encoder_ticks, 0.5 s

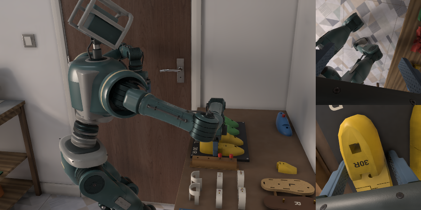R joints 65 58 -78 105 -106 84 89, 434 -279 25, 0 -1 -100, 68 74 0, 66. L joints 96 41 -78 142 105 -96 147, 250 120 202, 0 -1 -100, 70 -71 1, 110. Torso joints 346. Base. Camera -352 -1244 716, 43 83 -36, 88 -48 -4
2789,2708,1155,3247,847,3007,3065,66,3142,2511,1163,3664,3247,957,3726,110,346,0,0,2048

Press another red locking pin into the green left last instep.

2855,2724,1201,3282,912,3098,3073,66,3142,2511,1163,3664,3247,957,3726,110,346,0,0,2048
